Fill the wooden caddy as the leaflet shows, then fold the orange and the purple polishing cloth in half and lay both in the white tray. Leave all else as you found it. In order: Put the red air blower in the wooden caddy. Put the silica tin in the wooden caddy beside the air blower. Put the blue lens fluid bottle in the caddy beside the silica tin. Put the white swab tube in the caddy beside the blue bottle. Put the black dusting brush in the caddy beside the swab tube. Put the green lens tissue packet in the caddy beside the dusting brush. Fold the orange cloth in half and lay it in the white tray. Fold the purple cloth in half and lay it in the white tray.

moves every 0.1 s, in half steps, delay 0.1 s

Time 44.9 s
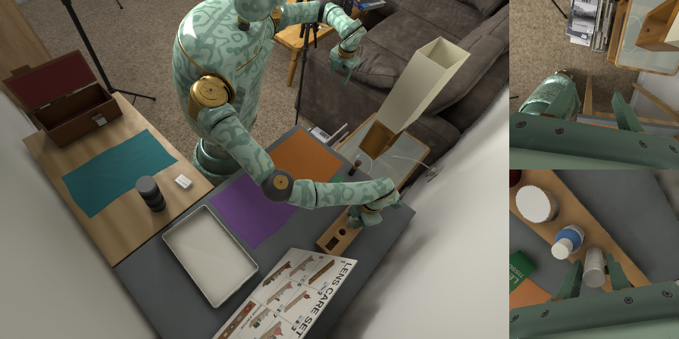C558 R594721334500600500526500403038e522663335 L598695482508599507565500424060e581657548

R501444504500502498500
R504420524497512497500
R508414548494524493517
R514440581491540490500
R519474609490554486500
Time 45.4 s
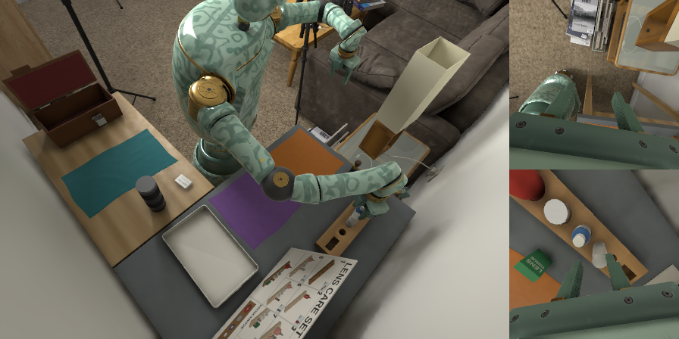C558 R595706339503600498517497401045e522656333 L598695482508599507565500424060e581657548

R525494622491560482500e531480525
R523498624493562479500
R523498624495562479500
R523498624496562476500
R522502620496560476500
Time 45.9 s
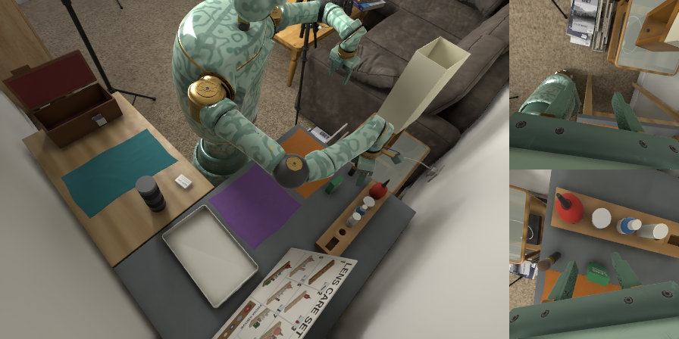C558 R601703370515598485464491407055e530651341 L598695482508599507565500424060e581657548

R520508611498554476500
R513522577499538482500
R506532542501522489500
R502524516
hold
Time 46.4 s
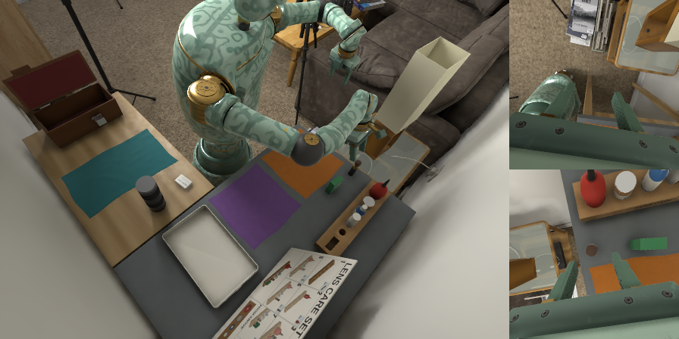C558 R605708394524594475429499430055e541650356 L598695482508599507565500424060e581657548

R498500500
hold
hold
hold
hold
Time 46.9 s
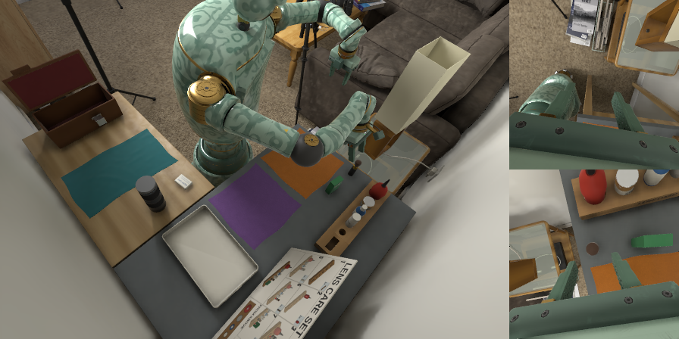C558 R605709394524594475429500430055e541651357 L598695482508599507565500424060e581657548

hold
hold
hold
R500502498500500498486
R505524495
R512552489
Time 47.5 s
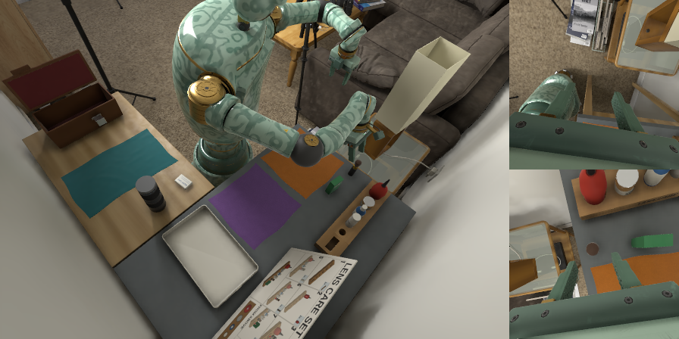C558 R605710394524594475429500430040e541652357 L598695482508599507565500424060e581657548

R515570486
R516572483
R513560484
R509544487
R505524495
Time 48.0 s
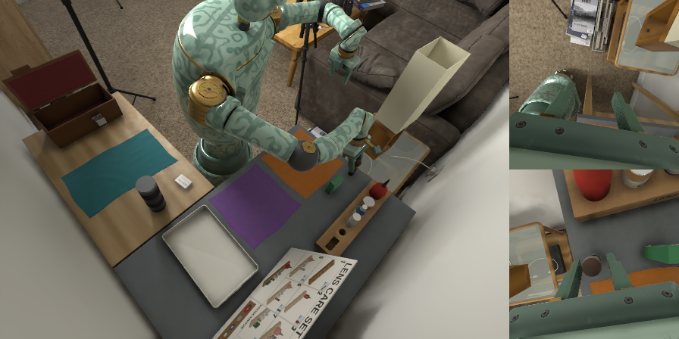C558 R609726390524594475429500430041e540663359 L598695482508599507565500424060e581657548

R501510498500500500478
hold
hold
hold
R498494500
R498472500
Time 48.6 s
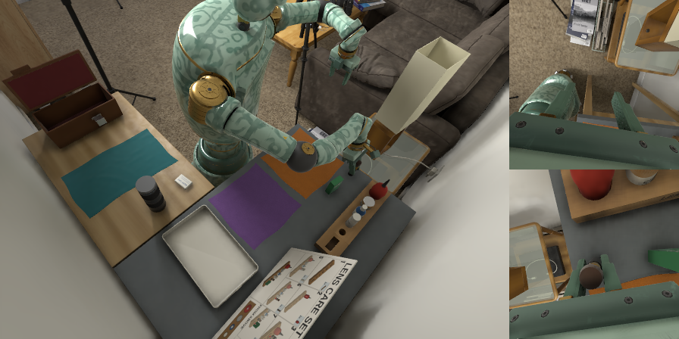C558 R610729389524594475429500430023e540663359 L598695482508599507565500424060e581657548

R500442500
R500412500
R498392500500502500500
R495388487502510501500
R488398468505522503500
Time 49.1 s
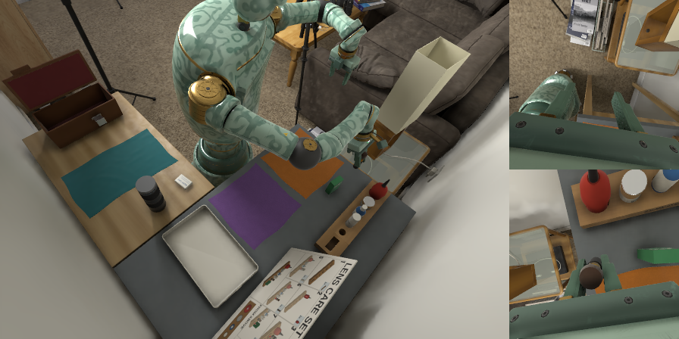C558 R610712389524594475428500430023e541654357 L598695482508599507565500424060e581657548

R473430433509546504500
R459464397512572505500e469454450
R452488378512584505500
R450496377507588504500
R448498377501590506500
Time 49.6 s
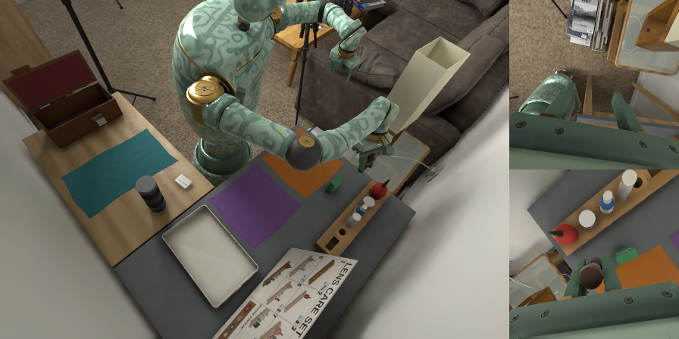C558 R603696370510596475404502471023e535641347 L598695482508599507565500424060e581658548

R450500377498588507500
R450498377495588505500
R450502378491586504500
R459522395489572505500
R467546420489556505500
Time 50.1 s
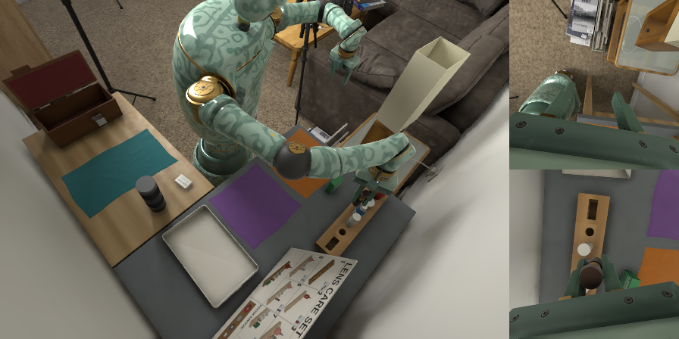C558 R590697337484596475413498549023e527637338 L598695482508599507565500424060e581658548

R480570455493532504500
R491582482496514501500
R499574496
R500558500
R500532500
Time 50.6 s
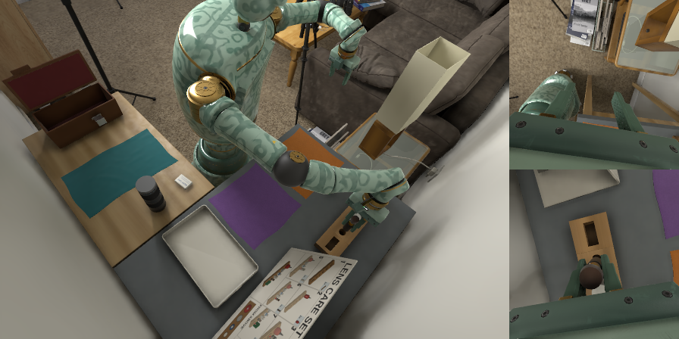C558 R585714325475594476430499572023e528647339 L598695482508599507565500424060e581658548

hold
hold
R499498502
hold
R498502500
R498506500
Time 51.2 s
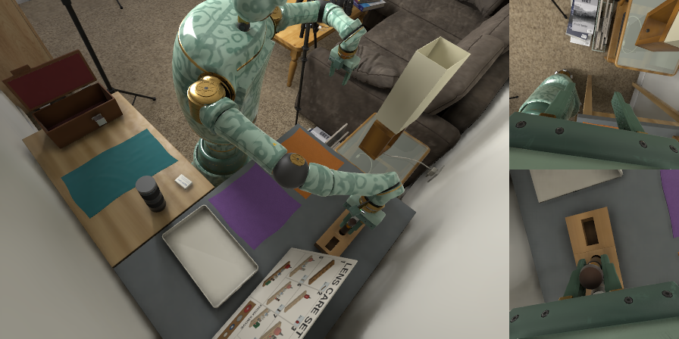C558 R585718325475594476430500571023e529649339 L598695482508599507565500424060e581658548

R498512500
R498514500
R500516500
R500514500
R498510500
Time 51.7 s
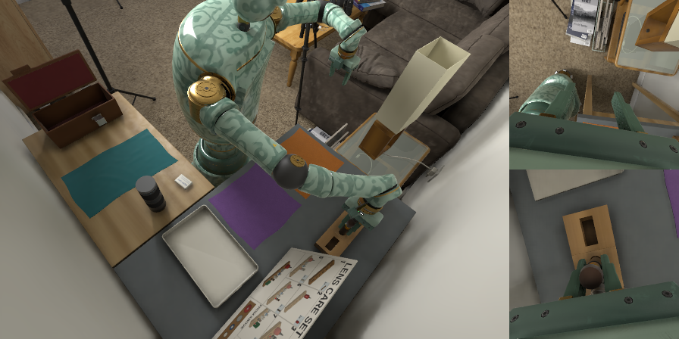C558 R585721325475594476430500571023e529651339 L598695482508599507565500424060e581658548

hold
hold
hold
R500510500
R500520502
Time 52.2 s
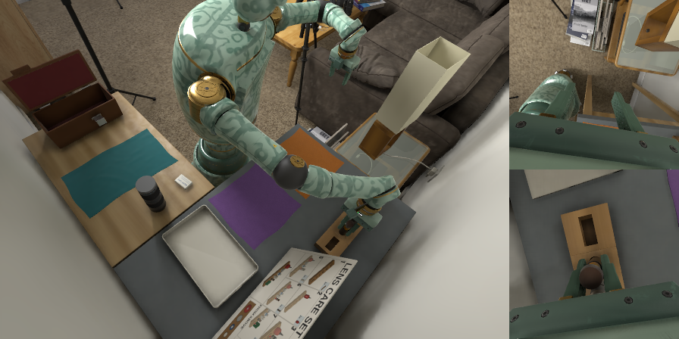C558 R585723325475594476430500571023e529652339 L598695482508599507565500424060e581658548

R499518502
R499510502500500500511
hold
hold
hold
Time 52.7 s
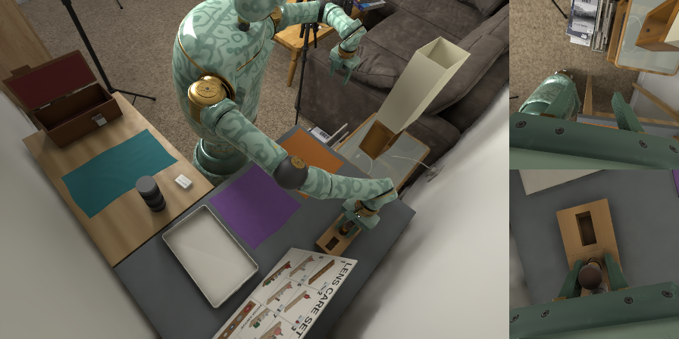C558 R585727326475594476430500571034e529654340 L598695482508599507565500424060e581658548

R500494500
R505474505e505478503
R512450514
R517428518
R518420522
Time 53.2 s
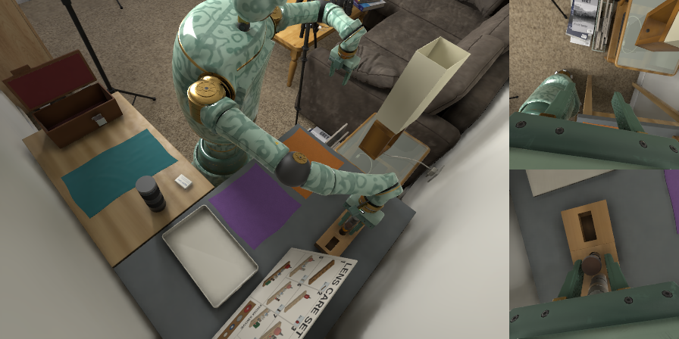C558 R587720328475594476430500571034e530651341 L598695482508599507565500424060e581657548

R513420536500502500500
R508428554501504498518
R501454584501510498500
R496482613503514497500
R495498627503514497500
